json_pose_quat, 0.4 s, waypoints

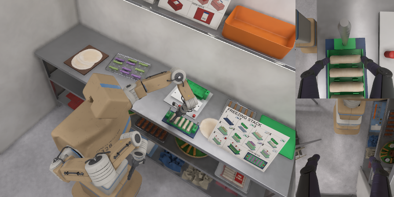R 282 -33 242, 0 0 -100, 0 100 0, 126, tips 0 -74 146, 0 74 147. L 262 515 40, -34 -1 -94, -1 100 0, 81, tips 0 50 146, 0 -47 146. Base. Camera 485 -447 1414, -27 57 -78, 84 53 9
{"right": {"position": [0.282, -0.033, 0.242], "rotation": [0.001, 0.000, -1.000, 0.001], "gripper": 0.126, "thumb": [0.000, -0.074, 0.146], "index": [0.000, 0.074, 0.147]}, "left": {"position": [0.262, 0.515, 0.040], "rotation": [0.172, 0.004, -0.985, 0.002], "gripper": 0.081, "thumb": [0.000, 0.050, 0.146], "index": [0.000, -0.047, 0.146]}, "base": [0.000, 0.000, 0.000]}

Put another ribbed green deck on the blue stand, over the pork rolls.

{"right": {"position": [0.283, -0.033, 0.242]}, "left": {"position": [0.262, 0.515, 0.079], "rotation": [0.152, 0.004, -0.988, 0.001], "gripper": 0.113, "thumb": [0.000, 0.066, 0.146], "index": [0.000, -0.064, 0.147]}}
